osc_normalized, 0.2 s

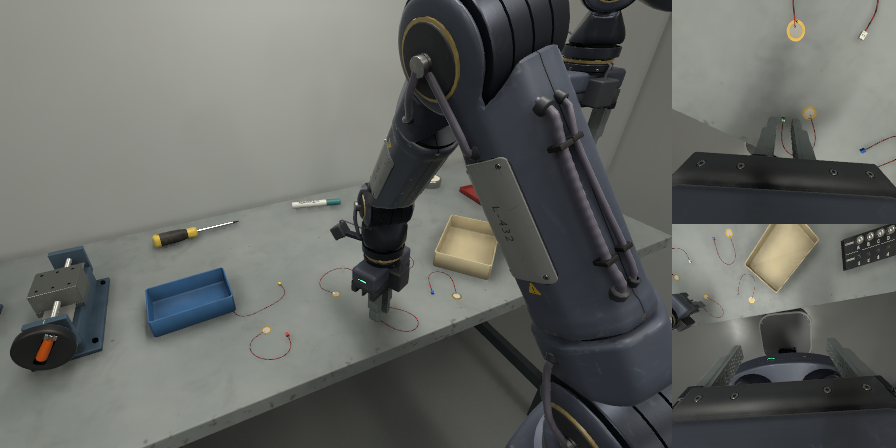R 377 -12 306, 0 0 -100, 0 -100 0, 110. L 411 270 26, 0 0 -100, 51 -86 0, 18. Camera -35 505 521, 80 -28 -53, -33 -94 -2

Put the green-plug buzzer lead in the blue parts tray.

[0.000, 0.000, 0.000, 0.000, 0.000, 0.000, -1.00, -0.001, 0.002, -0.025, 0.018, -0.005, 0.000, 0.67]
